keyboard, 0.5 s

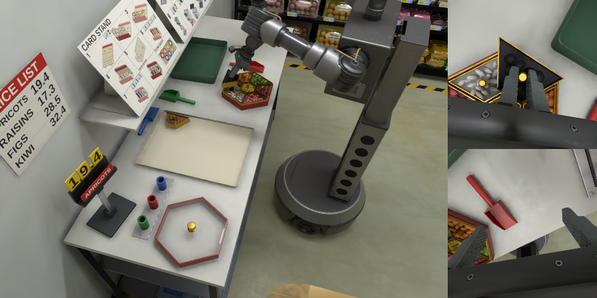R 164 983 1631, 0 100 0, 56 0 83, 110. L 34 1070 1343, -50 87 -5, -8 1 100, 13. Base. Camera 1186, 0 78 63, 100 1 0

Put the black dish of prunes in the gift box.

L> d9 f11 w9 x13
